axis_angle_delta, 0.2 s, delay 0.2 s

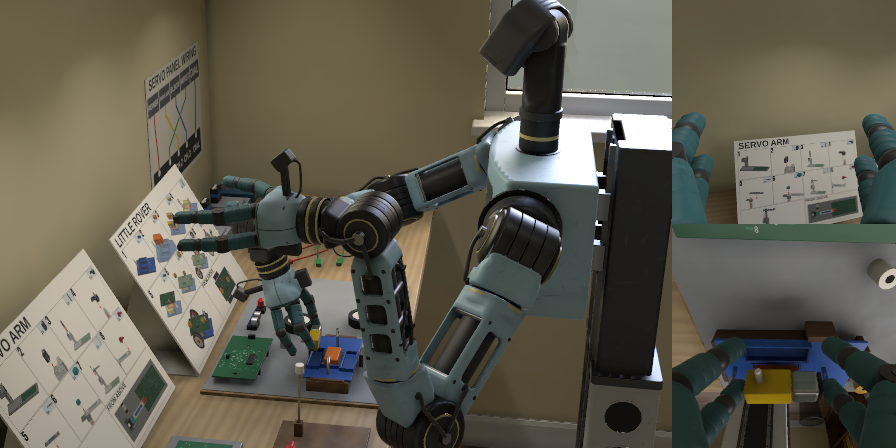R 444 -63 81, -36 -4 -93, 6 -100 1, 56, tips 19 -36 131, 19 36 131, -19 37 131, -19 -37 131. L 471 373 485, 98 -19 -7, -19 -98 3, 112, tips 19 66 131, 19 -66 131, -19 -66 131, -19 66 131. Base. Camera 81 1598 980, 17 -91 -37, -98 -18 0

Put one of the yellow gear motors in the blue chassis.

right position: -0.1 0.8 0.1; rotation: 0.02 0.73 -0.69 4.0; gripper: 5.6; thumb: 0.0 0.0 0.0; index: 0.0 0.0 0.0; middle: 0.0 -0.8 -0.1; ring: 0.0 0.9 -0.1
left position: 0.0 0.0 0.0; rotation: 0.45 -0.66 -0.61 0.1
base: 0.0 0.0 0.0
